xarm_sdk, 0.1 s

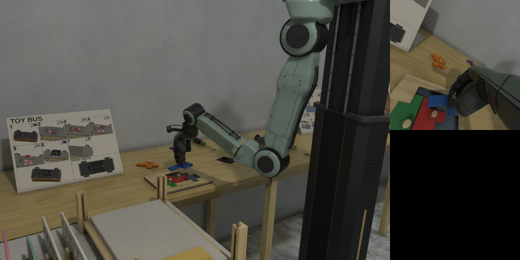R 353 -421 77, 0 0 -100, 3 -100 0, 4, tips 20 44 148, 31 70 149, 8 65 149, -13 52 68. Base. Camera 654 918 576, -25 -93 -25, -97 25 2
arm.set_servo_cartesian([353.4, -421.3, 76.6, -180.0, 0.2, 1.6])
arm.set_gripper_position(31)
arm.move_thumb(20.3, 43.9, 147.6)
arm.move_index(30.8, 69.7, 149.4)
arm.move_middle(8.1, 64.7, 148.9)
arm.move_ring(-13.4, 52.2, 67.7)
base.move(0.0, 0.0, 0.0)

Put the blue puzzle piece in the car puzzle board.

arm.set_servo_cartesian([375.0, -423.3, 73.3, -179.9, 0.2, -9.9])
arm.set_gripper_position(0)
arm.move_thumb(20.7, 50.3, 145.8)
arm.move_index(29.8, 64.6, 147.7)
arm.move_middle(7.9, 62.8, 147.8)
arm.move_ring(-13.4, 52.3, 67.7)
